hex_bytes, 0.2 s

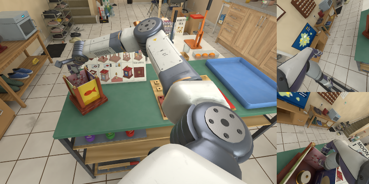R -350 460 610, -8 99 7, -75 -11 65, 10, tips 15 33 124, 24 58 125, 7 58 125, -10 43 56, -22 41 51. L -472 347 193, 0 100 0, 81 0 -58, 96, tips 15 12 123, 21 -106 124, 4 -106 125, -13 -107 122, -28 -104 102. Base. Head -54 44. Camera 621, 0 69 72, 100 0 0

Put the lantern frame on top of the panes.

800800800800800800C9880781F80B8008008007F27ED7FD8017EF8397F67FE82A800800800800800800000800800800800800800800800800800800800800800800800800800800800
